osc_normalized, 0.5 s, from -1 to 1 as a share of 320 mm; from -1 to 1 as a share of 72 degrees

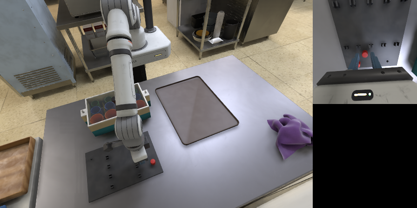R 722 -176 38, 0 0 -100, -100 -1 0, 34. Base. Camera 990 -162 649, -62 17 -76, 35 93 -7

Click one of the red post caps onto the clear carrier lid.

[0.000, 0.000, -0.039, 0.000, 0.002, -0.007, 0.38, 0.000, 0.000, 0.000]
